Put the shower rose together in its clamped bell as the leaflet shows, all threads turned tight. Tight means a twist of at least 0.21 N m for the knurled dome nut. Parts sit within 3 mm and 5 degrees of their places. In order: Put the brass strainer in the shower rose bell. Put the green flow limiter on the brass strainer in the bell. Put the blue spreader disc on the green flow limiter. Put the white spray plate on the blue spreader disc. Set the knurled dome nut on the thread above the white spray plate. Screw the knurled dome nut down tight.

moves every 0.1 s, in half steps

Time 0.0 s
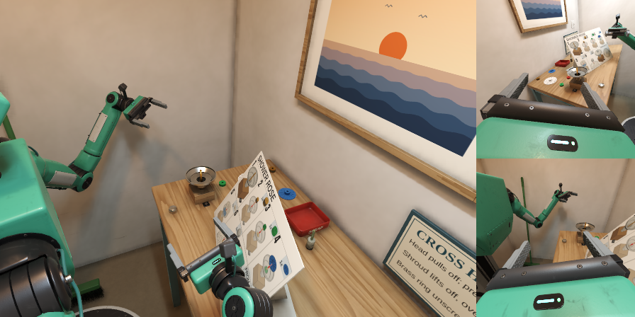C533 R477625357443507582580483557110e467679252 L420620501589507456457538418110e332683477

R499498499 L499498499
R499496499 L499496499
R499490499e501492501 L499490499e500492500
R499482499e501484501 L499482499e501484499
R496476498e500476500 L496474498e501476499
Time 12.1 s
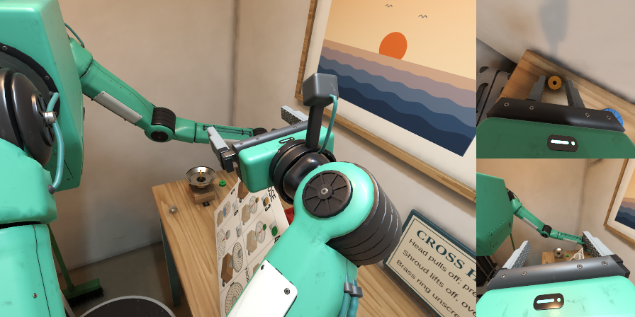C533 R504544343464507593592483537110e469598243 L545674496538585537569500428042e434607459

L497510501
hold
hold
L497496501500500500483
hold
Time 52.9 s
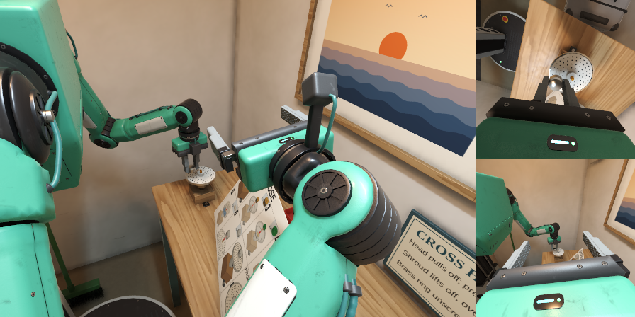C533 R504544343464507593592483537110e469598243 L462642442500600500578500562029e382622470

L535500538501470498500e527484525
L523508527500478500500e517486521
L510512514500486500500e506490516
L501508506
hold
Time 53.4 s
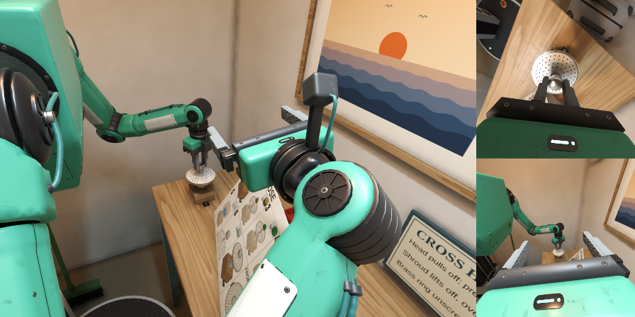C533 R504544343464507593592483537110e469598243 L469644448500600500564500577029e385619474

hold
hold
L498500499
L498504499e501496506
L499508497e501492513
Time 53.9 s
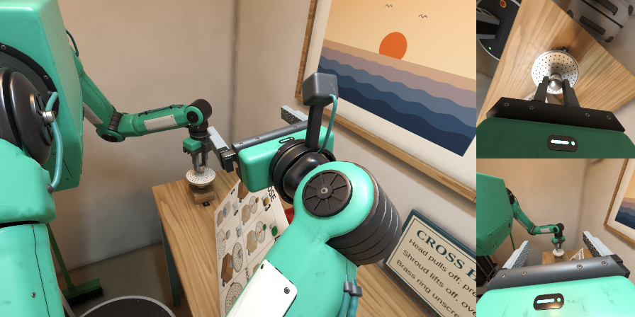C533 R504544343464507593592483537110e469598243 L469644448500600500564500577029e385619475

L500508500e502490516
L497508501e500492514
L497510501e498492513
L497510501e500492512
L498512499e500492512
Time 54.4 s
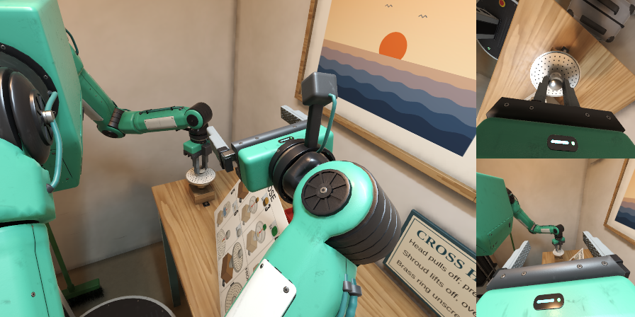C533 R503544343464507593592483537110e469598243 L470647448500600500564500577029e385616478

hold
L498498499e501504496
hold
hold
hold
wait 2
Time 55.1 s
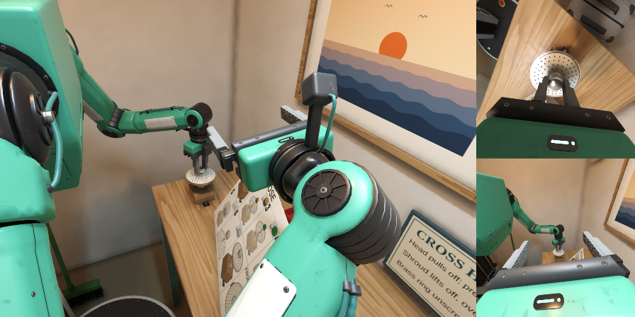C533 R504544343464507593592483537110e469598243 L470647448500600500564500577029e385616479

L498498499500546500500e511462548
L498498499500592500500
L498498499500612500500
L498498499500614500500
L498498499500612500500
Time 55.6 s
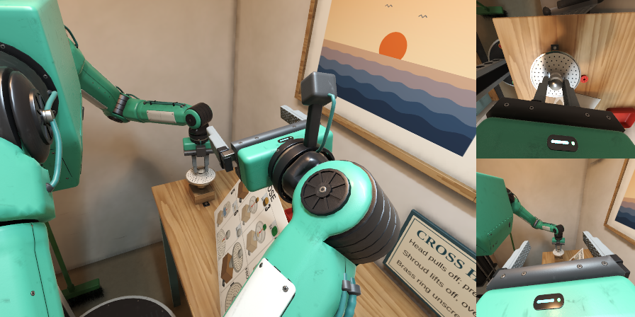C533 R503544343464507593592483537110e469598243 L469647448500600500599500513029e388605492

L498498499501614498500
L498498499501612498500
L500498500501612498500
L500498500501614498500
L500498500503612499500
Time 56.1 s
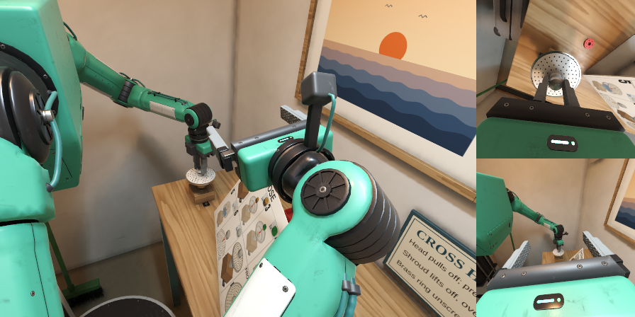C533 R503544343464507593592483537110e469598243 L469647448500600499561499420029e392594501

L501498498503612499500
L501498498501606498500
L501498498500566500500e510488507
L501498498500524500500
hold
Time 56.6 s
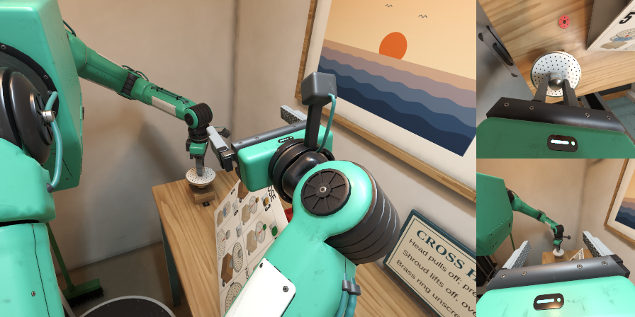C533 R503544343464507593592483537110e469598243 L469648448500600500494500400029e395588505

hold
L498498499500500500500
hold
hold
hold
L498498499500500500500
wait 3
L498498499500492500510
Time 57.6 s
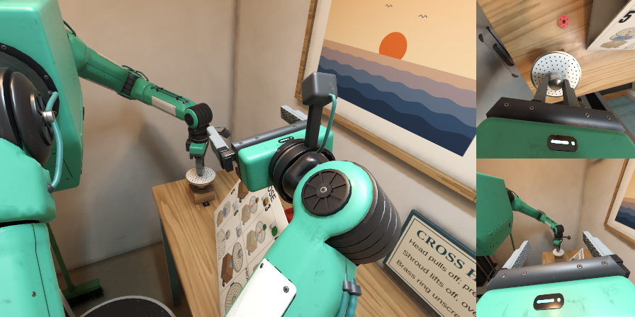C533 R504544343464507593592483537110e469598243 L469648448500600500494500400029e395588505

L498498499501452498509
L501498498501410498500
L501500498498392499500
L497500501498388499500
L496500502500388500500
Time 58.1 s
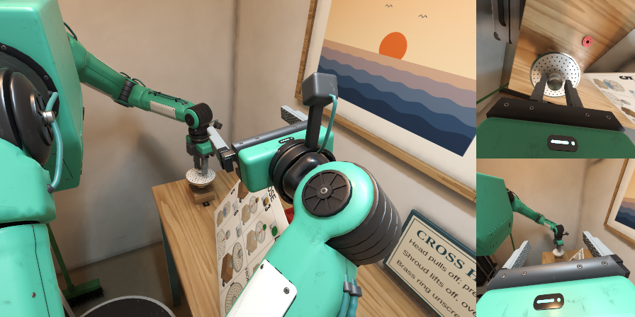C533 R504544343464507593592483537110e469598243 L469647448500600500571499430038e392594501

L497498501500390500500
L498498499500390500500e486542467
L497500501500388500500
L497500501500388500500
L497500501500388500500
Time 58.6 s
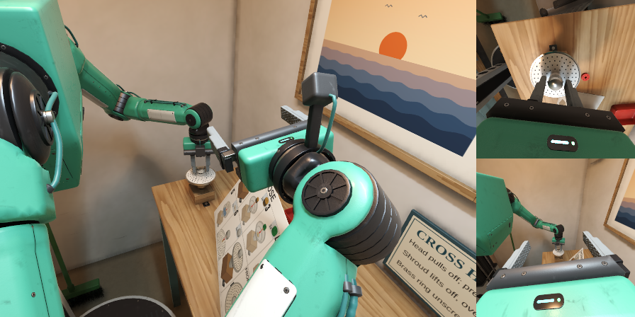C533 R504544343464507593592483537110e469598243 L469647448500600500597500526038e388605492

L498500499498388499500
L498498499499390497500
L497498501500390500500e494530465
L497500501500388500500e502510487
L497500501500388500500e503500499
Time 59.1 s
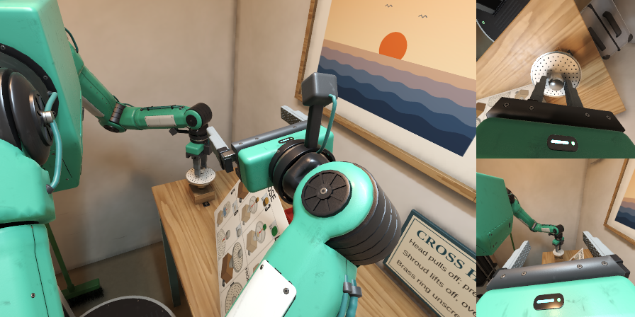C533 R504544343464507593592483537110e469598243 L469648448500600500526500596038e385613483

L499498502500388500500e501504496
L497498501498390499500e502502497
L497498501498390499500e501500498
L497498501498388499500e503500499
L497500501500388500500e502502497
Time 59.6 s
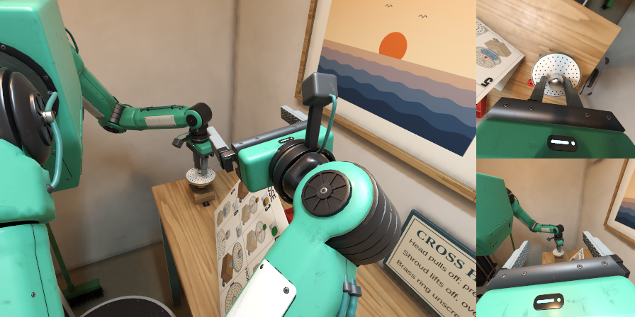C533 R504544343464507593592483537110e469598243 L469647448500600500431500572038e385613482

L497500501500388500500e503498502
L497498501498388499500e501502498
L497498501498388499500e500506493
L497498501498388499500e502504494
L498500499498388499500e499514480
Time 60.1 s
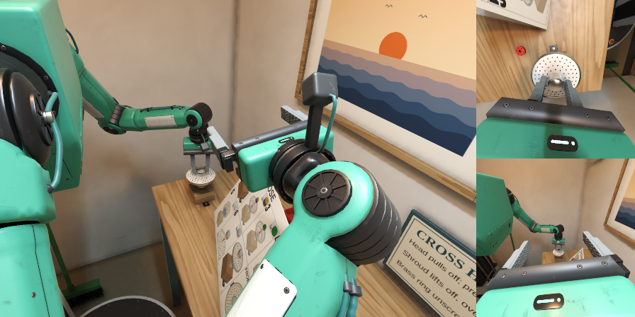C533 R504544343464507593592483537110e469598243 L469647448500600500403500476038e385614482

L497500501500404500485
L498498499500480500500
L497498501501564498500
L497498501501606498500
L497498501502612501500e518452557
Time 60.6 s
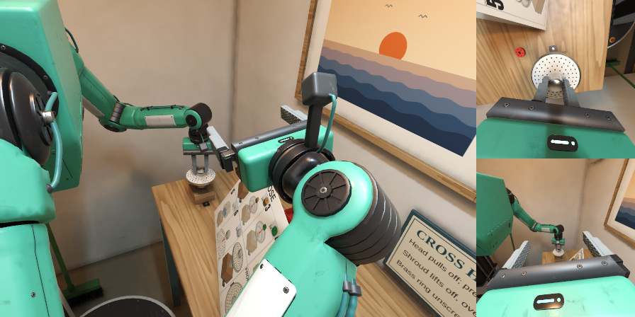C533 R503544343464507593592483537110e469598243 L469648448501600500400501500028e385613484

L499498502502612501492
L500498500502614501500
L500498500500612500500
L500498500500612500500
L500498500501614498500
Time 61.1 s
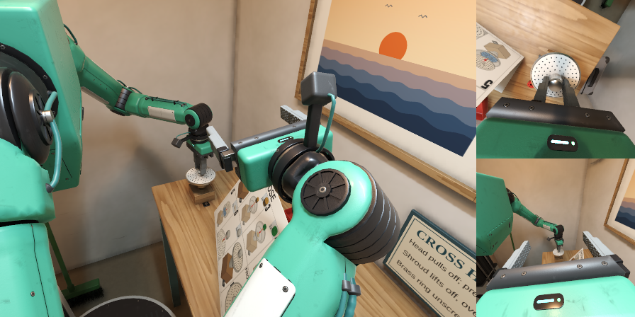C533 R503544343464507593592483537110e469598243 L469648448500600499449501586028e389601495

L500498500501614498500
L501498498503612499500e523458530
L501498498503612499500
L501496498501612498500
L502496497500612500500
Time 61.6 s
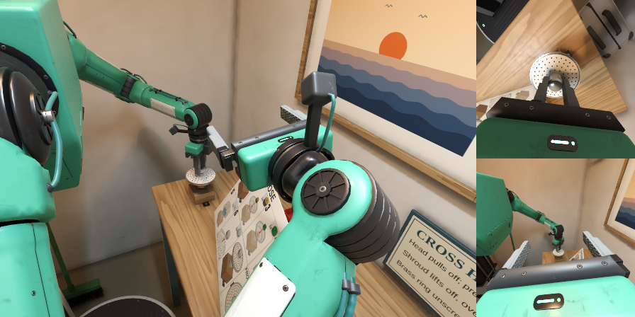C533 R503544343464507593592483537110e469598243 L469648448500600499548500588028e393591503

L502496497503614499500
L502496497501614498500
L502496497501614498500
L501496496501614498500
L501496496500612500500
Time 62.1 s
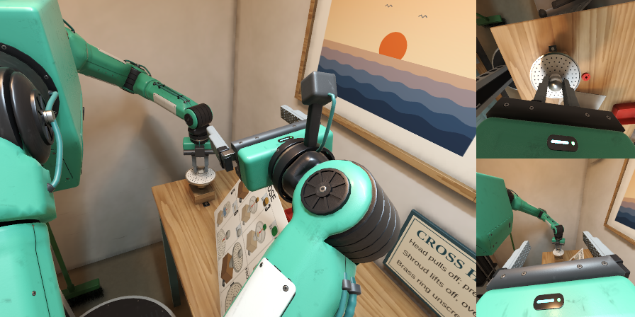C533 R503544343464507593592483537110e469598243 L469648449500600500600500502028e398583507

L501496496500614500500
L501496496501614498500
L501496496501612498500e521466512
L499496494500612500500
L499496494500612500500
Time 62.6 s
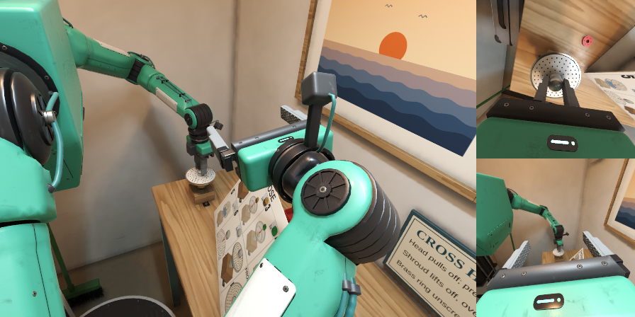C533 R504544343464507593592483537110e469599243 L469648449500600500553500415028e402574510

L498496496500614500500
L498496496502606501500
L498496496503566499500
hold
L499496497500504500500
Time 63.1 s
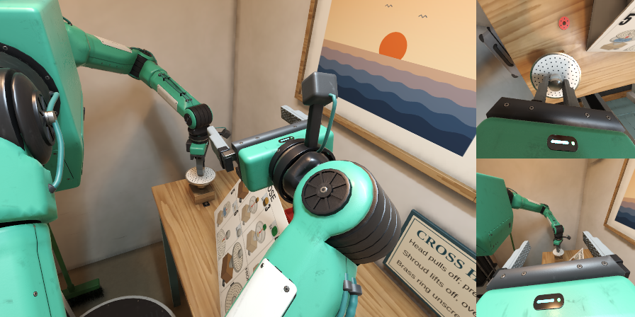C533 R504544343464507593592483537110e469599243 L469648448500600500494500400028e405570512

hold
hold
L499496497498454499510
L499496497498406499500
L498498499500386500500
L496500499500386500500
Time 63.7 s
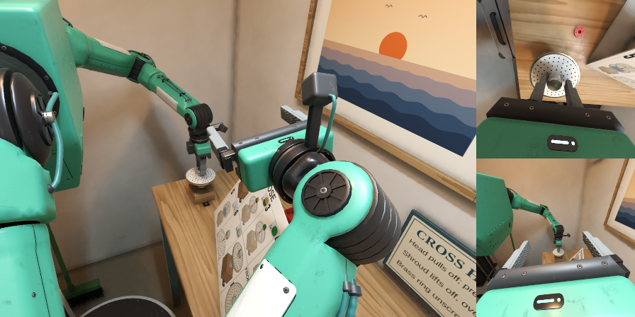C533 R503544343464507593592483537110e469599243 L470648448500600500546500411038e403574510

L497500501498388499500
L497498501498388499500
L497498501500388500500e489524491
L498500499500388500500
L499500502500388500500
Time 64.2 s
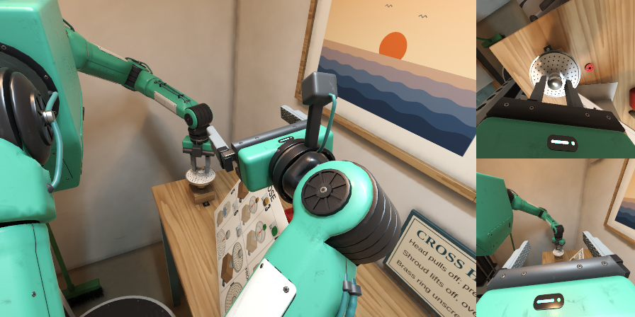C533 R504544343464507593592483537110e469598243 L470648448500600500600500495038e399581508

L497500501498386499500
L497498501498386499500
L497498501500388500500
L497500501500388500500
L497500501498388499500
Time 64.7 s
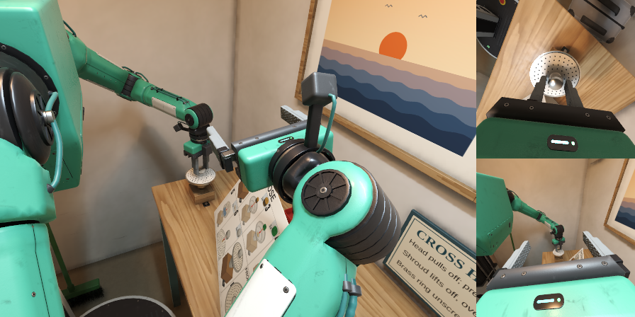C533 R504544343464507593592483537110e469598243 L470648448500600500554500584038e394590503

L498498499498388499500e488530482
L496498499500386500500
L497500501500388500500
L498500499498388499500
L497498501498388499500
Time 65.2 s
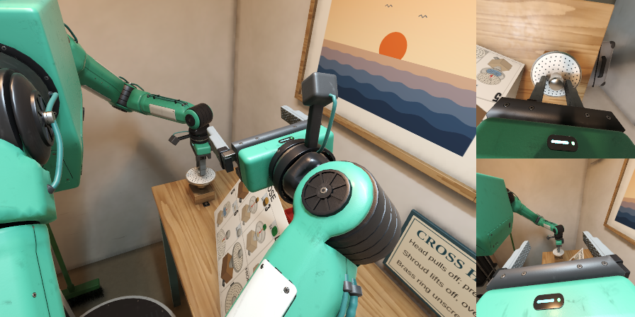C533 R504544343464507593592483537110e469599243 L470648448500600500454500589038e390599497

L497498501500388500500
L497500501500386500500
L498500499500388500500e488538461
L497500501500388500500
L497498501501402498484
